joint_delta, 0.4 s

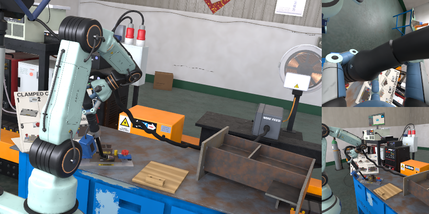R joints 4 4 113 39 96 -89, 287 135 1239, -43 66 -62, 39 76 53, 36, tips 0 -29 132, 22 13 133, -21 12 133. Torso joints 322. Base. Camera -810 -604 1624, 91 32 -26, 36 -92 13

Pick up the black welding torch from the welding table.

R518597454505584473517t500491502i508505503m491505503
